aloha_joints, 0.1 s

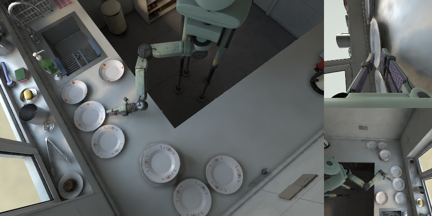R joints 71 90 -107 94 13 -81 15, 819 -432 846, 45 -85 -27, -12 24 -96, 19. Torso joints 604. Base. Camera 1016 107 2053, -28 -16 -95, -38 92 -5
[1.232, 1.577, -1.859, 1.642, 0.225, -1.421, 0.262, 0.16, 0.604, 0.000, 0.000, 0.000]

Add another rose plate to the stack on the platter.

[1.220, 1.565, -1.871, 1.600, 0.204, -1.398, 0.265, 0.16, 0.603, 0.000, 0.000, 0.000]
